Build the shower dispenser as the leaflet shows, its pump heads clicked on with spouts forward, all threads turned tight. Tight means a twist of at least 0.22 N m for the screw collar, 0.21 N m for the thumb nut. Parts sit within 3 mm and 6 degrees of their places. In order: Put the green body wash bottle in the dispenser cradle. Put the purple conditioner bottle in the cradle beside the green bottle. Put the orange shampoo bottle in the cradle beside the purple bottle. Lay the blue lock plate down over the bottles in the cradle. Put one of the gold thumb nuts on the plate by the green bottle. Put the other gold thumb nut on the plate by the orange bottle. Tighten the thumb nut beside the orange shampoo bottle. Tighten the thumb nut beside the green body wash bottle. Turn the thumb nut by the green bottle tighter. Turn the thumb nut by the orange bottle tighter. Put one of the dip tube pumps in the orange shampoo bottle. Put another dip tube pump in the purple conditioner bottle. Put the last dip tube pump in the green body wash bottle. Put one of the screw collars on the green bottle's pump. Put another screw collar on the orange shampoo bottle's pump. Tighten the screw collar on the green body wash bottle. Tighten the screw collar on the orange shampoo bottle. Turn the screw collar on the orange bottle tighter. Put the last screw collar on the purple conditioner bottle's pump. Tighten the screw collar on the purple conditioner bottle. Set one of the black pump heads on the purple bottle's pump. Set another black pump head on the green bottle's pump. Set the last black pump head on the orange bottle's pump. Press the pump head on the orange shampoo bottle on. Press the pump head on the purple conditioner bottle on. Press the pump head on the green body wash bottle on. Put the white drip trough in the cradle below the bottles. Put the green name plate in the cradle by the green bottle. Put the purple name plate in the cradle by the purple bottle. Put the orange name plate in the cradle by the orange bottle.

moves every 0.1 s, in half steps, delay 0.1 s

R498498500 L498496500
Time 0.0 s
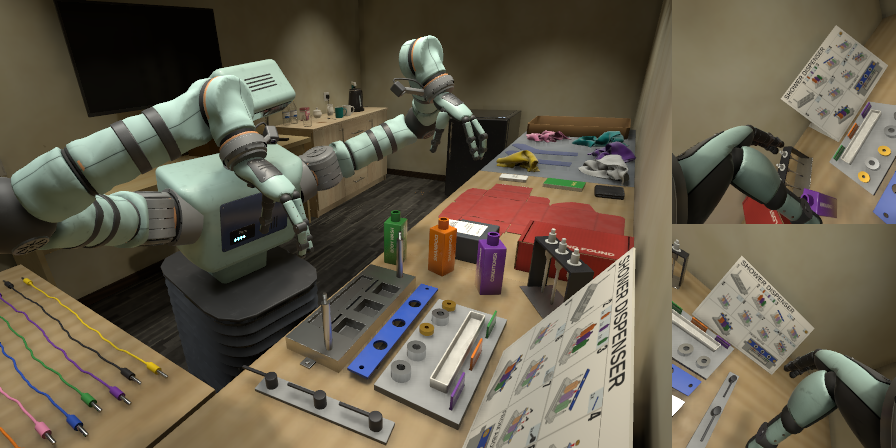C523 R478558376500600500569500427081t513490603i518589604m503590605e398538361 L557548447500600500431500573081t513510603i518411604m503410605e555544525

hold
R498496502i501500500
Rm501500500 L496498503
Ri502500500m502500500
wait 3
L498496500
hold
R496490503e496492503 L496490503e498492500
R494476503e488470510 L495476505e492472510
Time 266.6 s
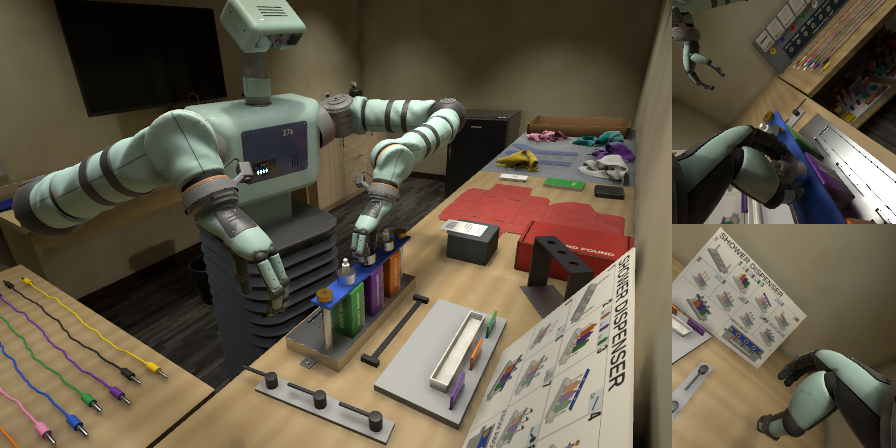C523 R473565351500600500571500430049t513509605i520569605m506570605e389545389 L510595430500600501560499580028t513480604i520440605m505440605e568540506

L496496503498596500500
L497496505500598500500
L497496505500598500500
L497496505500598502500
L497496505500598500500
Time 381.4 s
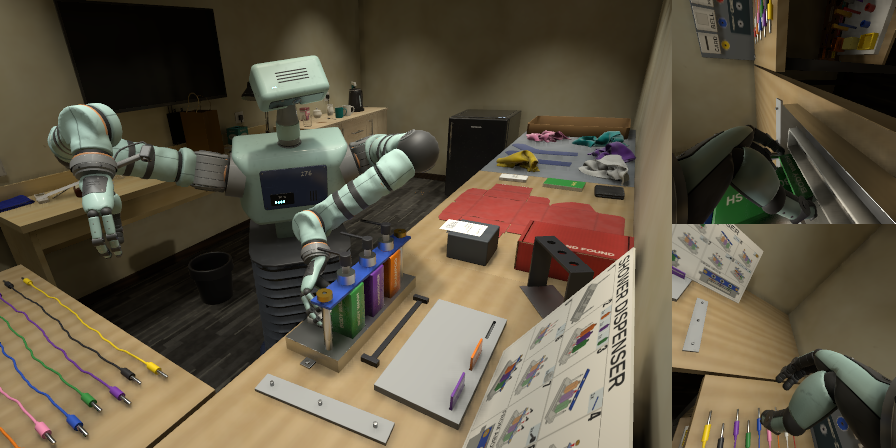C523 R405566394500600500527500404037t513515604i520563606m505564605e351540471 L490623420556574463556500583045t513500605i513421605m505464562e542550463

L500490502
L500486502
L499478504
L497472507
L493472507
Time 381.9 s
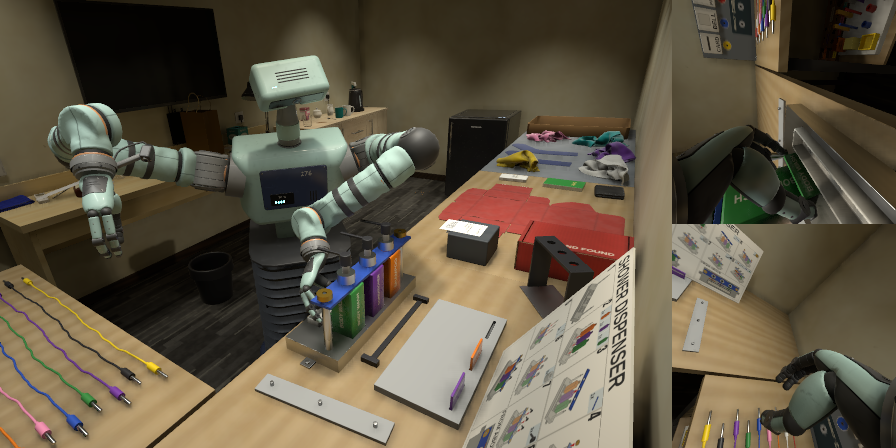C523 R405566394500600500527500404037t513515604i520563606m505564605e351540471 L490620420556574463556500583045t513500605i513421605m505464562e542548464

L495480507
L499488504
hold
hold
L498502498
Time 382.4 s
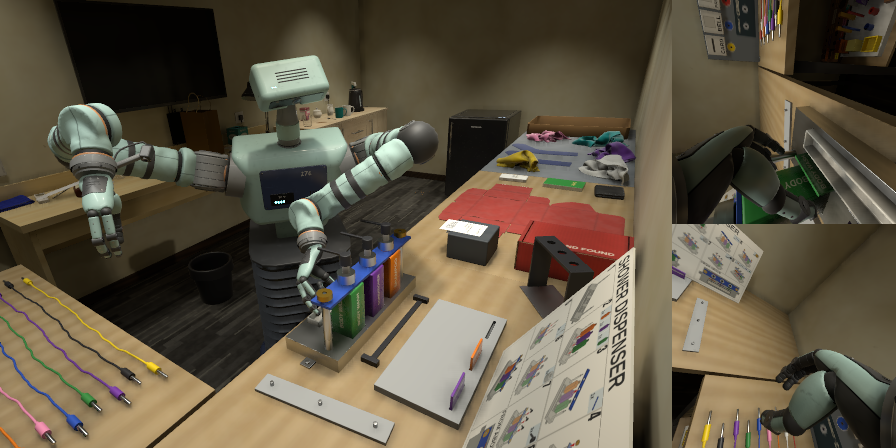C523 R405566394500600500527500404037t513515604i520563606m505564605e351540471 L488616421556574462556500583045t513500605i513421605m505464562e541545465

L495504493
L493504497
L493506505
L495510505
L499512504
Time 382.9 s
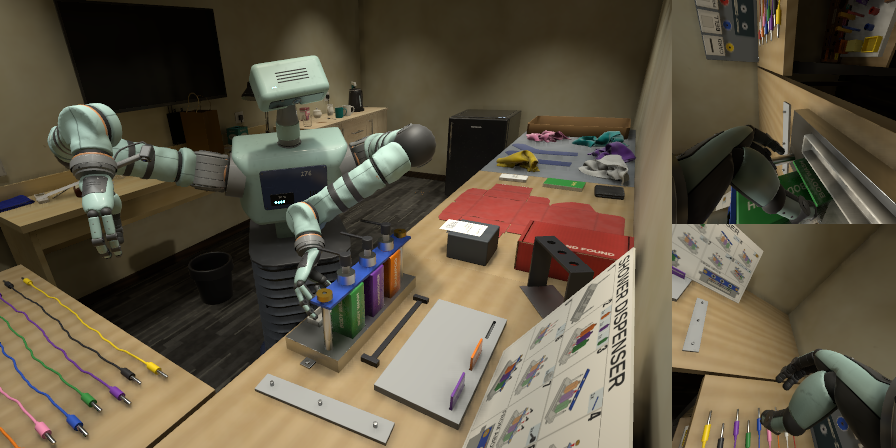C523 R405566394500600500527500404037t513515604i520563606m505564605e351540471 L487618420556574463556500583045t513500605i513421605m505464562e540547464

L503514504
L502514502e497508496
L504506499
L504498499
L506496501
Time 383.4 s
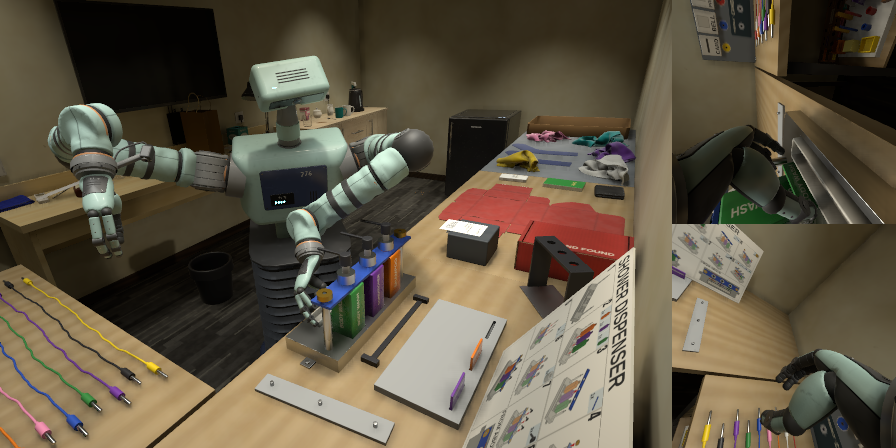C523 R405566394500600500527500404037t513515604i520563606m505564605e351540471 L487622420556574463556500583045t513500605i513421605m505464562e539549463

L506496501
hold
L502498502
L498496502
L497494505
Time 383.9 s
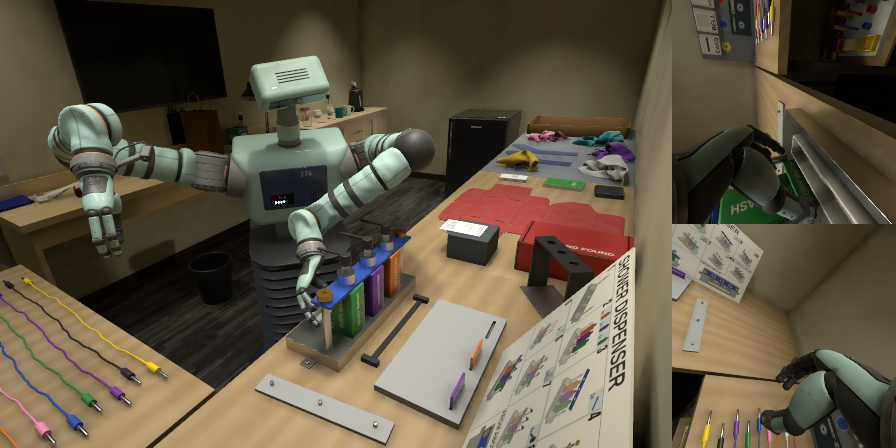C523 R405566394500600500527500404037t513515604i520563606m505564605e351540471 L488622419556574463556500583045t513500605i513421605m505464562e539549463

L497484505
L501474504
L507472507
L512476510
L510486508
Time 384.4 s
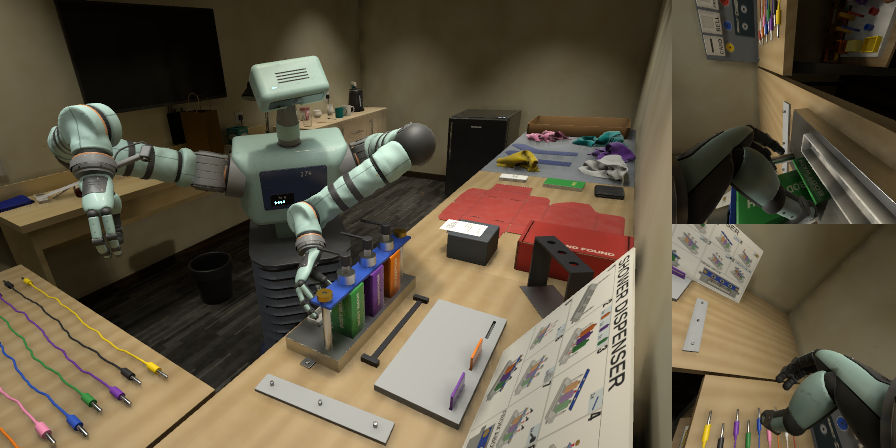C523 R405566394500600500527500404037t513515604i520563606m505564605e351540471 L488617420556574462556500583045t513500605i513421605m505464562e540546464

hold
hold
hold
L497500496
L495502493
L493504497
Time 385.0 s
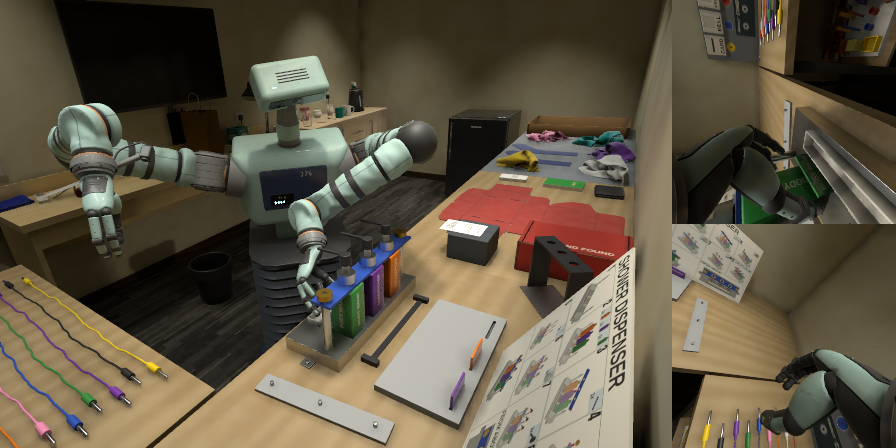C523 R405566394500600500527500404037t513515604i520563606m505564605e351540471 L488617420556574463556500583045t513500605i513421605m505464562e541545464

L493506503
L497510505
L501512504
L501514504
L502512502
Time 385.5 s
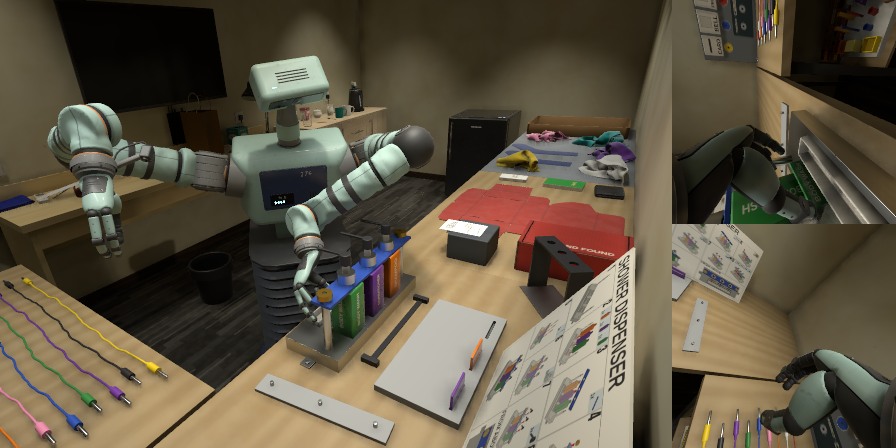C523 R405566394500600500527500404037t513515604i520563606m505564605e351540471 L487620420556574463556500583045t513500605i513421605m505464562e539548463

L504506501
L504500499
L506496499
L508496499
hold
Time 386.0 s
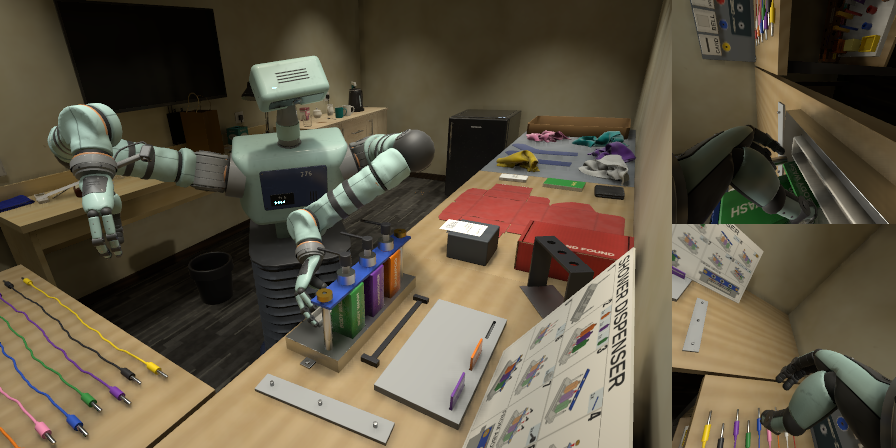C523 R405566394500600500527500404037t513515604i520563606m505564605e351540471 L487622419556574463556500583045t513500605i513421605m505464562e539549463

hold
L499496504
L495492507
L495484505
L501476504
